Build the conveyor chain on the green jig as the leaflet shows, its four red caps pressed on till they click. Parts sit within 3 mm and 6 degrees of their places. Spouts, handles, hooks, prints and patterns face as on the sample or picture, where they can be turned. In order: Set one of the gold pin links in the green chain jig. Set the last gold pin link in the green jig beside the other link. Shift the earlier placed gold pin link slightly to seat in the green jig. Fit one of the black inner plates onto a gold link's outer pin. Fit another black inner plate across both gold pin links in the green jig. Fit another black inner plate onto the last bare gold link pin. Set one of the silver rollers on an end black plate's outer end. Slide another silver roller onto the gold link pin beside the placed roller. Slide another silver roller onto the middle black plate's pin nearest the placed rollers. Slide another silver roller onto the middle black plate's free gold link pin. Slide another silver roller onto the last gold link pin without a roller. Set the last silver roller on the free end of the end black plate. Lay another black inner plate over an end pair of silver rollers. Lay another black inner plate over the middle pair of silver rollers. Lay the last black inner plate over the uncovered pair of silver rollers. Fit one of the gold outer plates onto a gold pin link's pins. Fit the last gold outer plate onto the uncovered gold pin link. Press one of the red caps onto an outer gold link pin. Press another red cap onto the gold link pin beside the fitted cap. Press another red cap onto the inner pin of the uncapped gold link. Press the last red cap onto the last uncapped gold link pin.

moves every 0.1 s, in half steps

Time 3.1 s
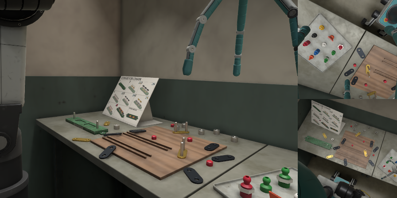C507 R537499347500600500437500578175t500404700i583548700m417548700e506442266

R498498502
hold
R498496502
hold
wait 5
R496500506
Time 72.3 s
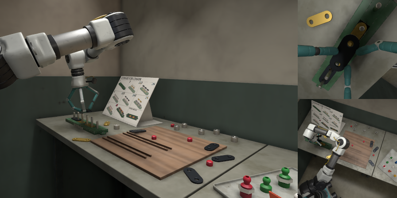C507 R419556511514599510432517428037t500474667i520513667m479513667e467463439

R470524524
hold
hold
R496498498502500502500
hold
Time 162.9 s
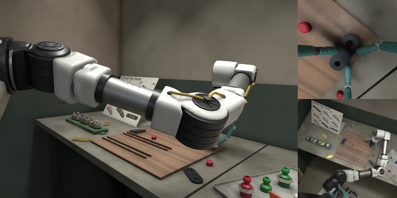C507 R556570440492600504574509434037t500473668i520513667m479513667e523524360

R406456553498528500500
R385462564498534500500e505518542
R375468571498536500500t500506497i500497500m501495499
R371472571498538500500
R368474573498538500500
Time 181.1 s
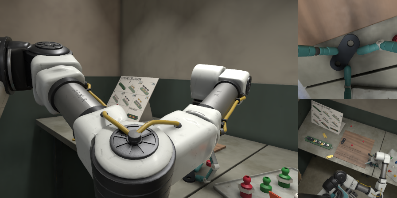C507 R528576390489599501598511486040t500474667i522514667m478514667e491531316

hold
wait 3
R498494500
R498484500
R498474502
R498466502
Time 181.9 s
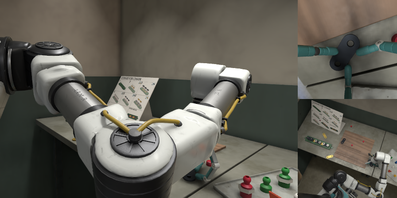C507 R528575390489599501598511486037t500474667i520514666m480513666e492530316

R496468502
hold
hold
hold
hold
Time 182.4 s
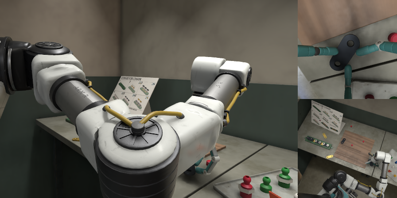C507 R528571390489599501598511486037t500474667i520514666m480513666e493528316

R487482513500498500500e513502511
R474470530500496500500e525502522
R448460558500490498500
R426460583500484498500i497495498m503496499
R411464600500478500500
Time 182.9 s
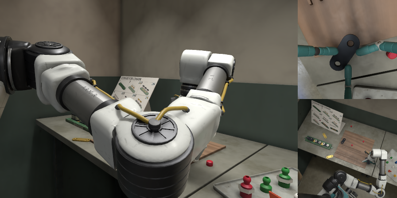C507 R522566398490600501599510491037t500474667i520514666m480513666e498528320

R402470609500478500500
R400474611500478500500
R398476611500478500500
R398478611500476500500
R398480611500476500500
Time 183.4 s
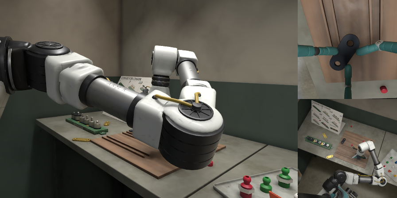C507 R500561423491600499599509509037t500474667i521513666m480513667e514525340

R398480613500476502500
R398482613500478502500
R398482611500478502500
R398484611502476500500
R396486611502476500500e522472674
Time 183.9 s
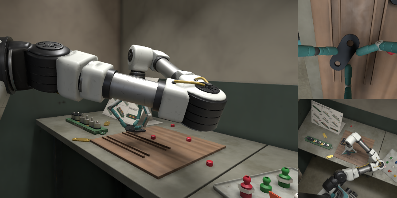C507 R480558446491600497596509525037t500474667i521513666m480513667e527519373

R398486611502476500500
R398486611502478502500e496458668
R398486609500478502500e484446663
R398488609500478502500
R398488609502476500500
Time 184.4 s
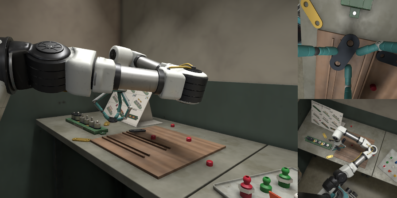C507 R461556467491599494592510539037t500474667i521513666m480513667e526508409

R400490609502476500500
R400492609502476502500
R400494609502478502500
R400496609502478502500e422410615
R398498609502478502500
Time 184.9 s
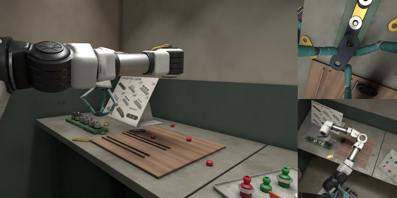C507 R441556490492599493584510554037t500474667i521513666m480513667e514490438

R400500609502476502500t500506498m502495499e400416605
R402504607502478502500e395428597
R406508604502478502500e390432586
R424514585504482502500
R444518560504488502500
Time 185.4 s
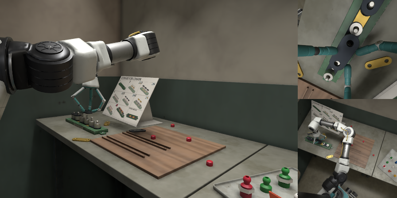C507 R420558513493599491574511567037t500473667i520513666m480513667e492474458

R468514532
R485508513502496500500
hold
hold
hold
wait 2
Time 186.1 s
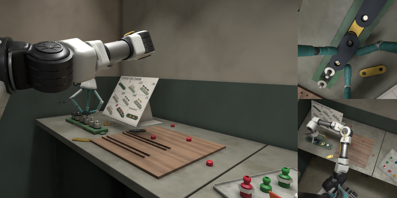C507 R417560516493599492572511569037t500473667i520513666m480513667e487473461

R500496496
R500494494i498495499m502496498
hold
hold
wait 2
R498502496
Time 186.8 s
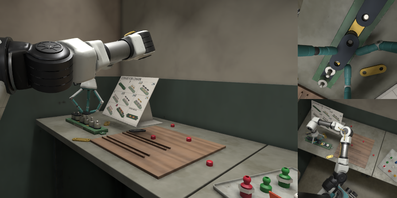C507 R418559516493599492572511569037t500473667i520513667m480513667e487473461

R498510496500502500500e500500500
R498518496e496496502
R498522496e496496502
R498524496
R500526496498500502500
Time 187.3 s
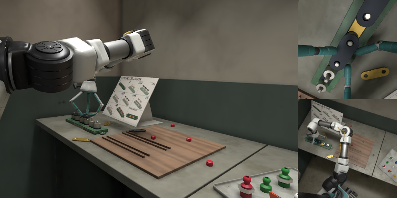C507 R417563516493599492573511568037t500473667i521513667m480513667e486472461

R498518498
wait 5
Rt500506497i498497499m501497499
Rt500502499i499499500m500499500
Rt500499500i501500500m499500500
Rt500498500i501501500m499501500
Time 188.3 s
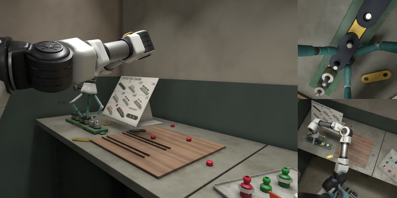C507 R417566516492599491572512568038t500472667i521513667m479513667e486473462

Rt500497500i502501500m498501500
Rt500497502i503502500m497502500
Rt500497503
hold
R498494496t500499502
R500478496
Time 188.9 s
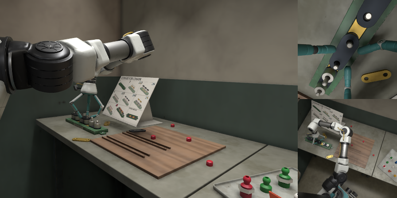C507 R417566516492599491572512568045t500469670i524515667m477515667e486473462

R502458494500502498500
R519448487500516498500t500501498i501500500m498501500
R538450479500530498500t500501497i502500501
R554462470500542498500t500501497
R563474466500546498500m499500501
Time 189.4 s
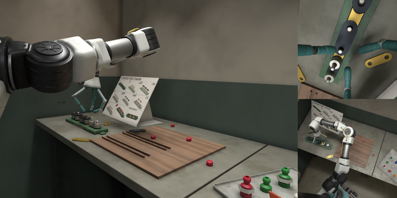C507 R424557513491599493583511555047t500470668i526515668m475516667e492470457

R563482466500548496500
R563488466498548496500
R563492466498548498500
R563494466498550498500
R565496467498550498500
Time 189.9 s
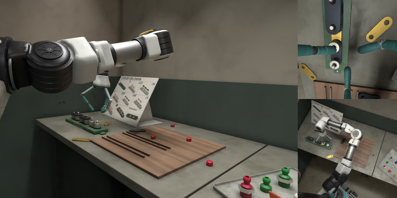C507 R435556507491599495596510527047t500470667i526515668m474515668e504474447

R563498466498548498500
R563500466498548498500
R563500464498548498500
R563500464498548498500
R563502464498548498500
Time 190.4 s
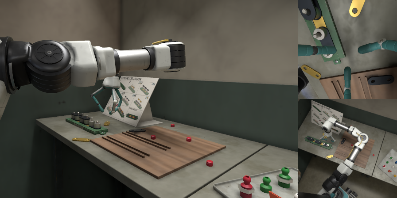C507 R449556501490599497599510492047t500470667i526515668m474515668e515485435

R563504466498550498500
R563504466498550500500
R561504466498550500500
R561506466498548500500e522588447
R563508466498548500500
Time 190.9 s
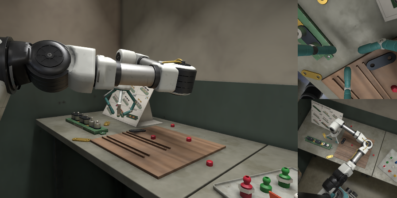C507 R463557494489599500589510455047t500470667i526515668m474515668e521504424

R565508465498548500500
R565508465498548500500
R563512464498548500500e506566446
R563514466498548500500e508550442
R563516466498550500500e508538440
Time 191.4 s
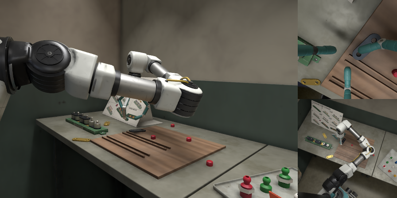C507 R476560488488599503568510428047t500470667i526515668m474515668e523519413

R563520466498548502500e509530436
R558524468498546502500e509522436
R548528471498538502500e508512444
R536528478498528500500e507508454
R521520487
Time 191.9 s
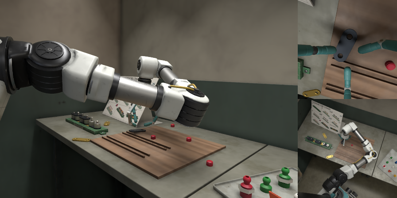C507 R487566482488599505546510412047t500470667i526515668m474515668e525523401

R509510493500508500500
R502502496
hold
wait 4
R496498500
hold
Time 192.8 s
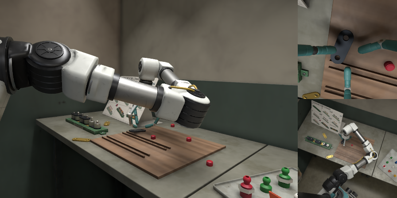C507 R487567482488599505544510411047t500470667i526515668m474515668e525524399

hold
hold
hold
R498498500502494498500
R496502502502490498500
R494512504504484500500
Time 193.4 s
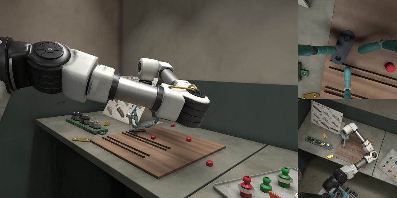C507 R487567483489599505546510412047t500470667i526515668m474515668e525524400

R494520504504482500500
R496528504504486500500
R496528502502490500500
R496520500
hold
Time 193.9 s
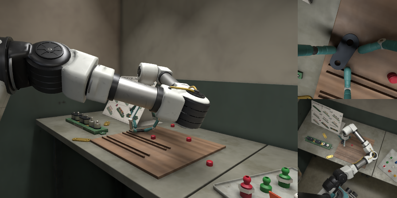C507 R486572484488599506553511416047t500470667i526515668m474515668e525525399

hold
hold
hold
Rt500505500i495497500m504497500
hold
Rt500505500m504497500
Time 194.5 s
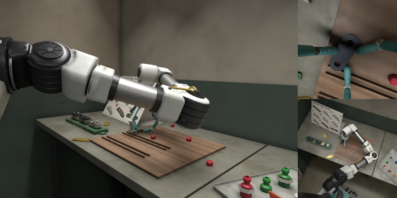C507 R486573484488599506554512417040t500473668i522513668m477513668e525525399

Rt500502499i498498499m502499499
Rt500504497i496497497m504497497
hold
Rt500505498i495497498m504497498
Ri497497499
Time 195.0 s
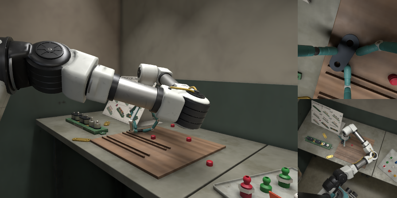C507 R486573484488599506554512417037t500473667i520513666m479512666e525525399

hold
Ri497496499
R498492498
R498482498
R498472498
R498466498i498496499m502498500
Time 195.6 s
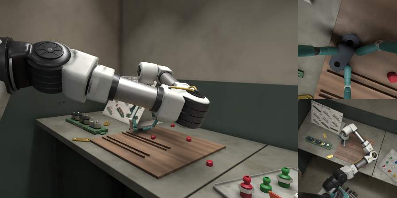C507 R486571484488599506554512417037t500473667i520513667m480512666e525525399

R498468498t500504499i499497499m501498500
Ri498496499
Rt500505498m502497499
R500494496t500506497
hold
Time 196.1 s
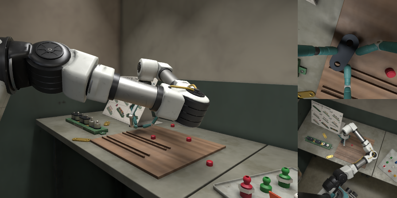C507 R486568484488599506554512417037t500473668i521513667m479512667e525524400

Ri497496498
hold
R498496498
R494488500500504500500
R486472501500510498500
R470460504498520496500
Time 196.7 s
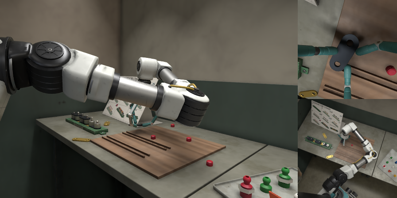C507 R485566484488599506551511415037t500473667i520513667m479512667e525523401

R453454507498532496500
R439458510496542496500
R433464509496548496500
R429470509496550494500
R429474511498552494500i498495499
